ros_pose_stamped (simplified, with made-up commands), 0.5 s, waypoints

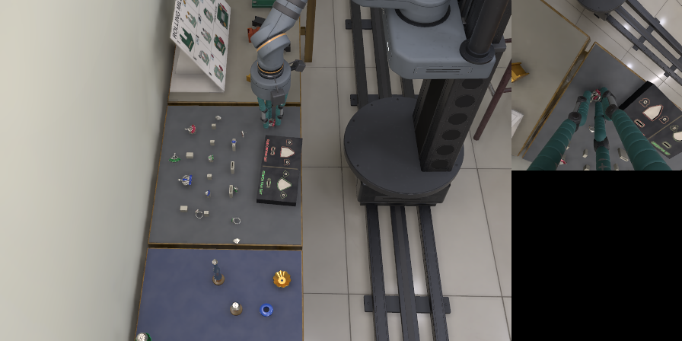R 482 293 16, 0 0 -100, -97 23 0, 23. Base. Camera 470 1315 1345, 3 -54 -84, -100 -1 -3
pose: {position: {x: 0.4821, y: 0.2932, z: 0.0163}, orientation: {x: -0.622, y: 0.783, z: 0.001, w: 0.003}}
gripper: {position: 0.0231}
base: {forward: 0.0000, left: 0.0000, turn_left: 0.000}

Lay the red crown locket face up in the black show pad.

pose: {position: {x: 0.4741, y: 0.3076, z: 0.0674}, orientation: {x: -0.428, y: 0.897, z: 0.033, w: 0.102}}
gripper: {position: 0.0169}
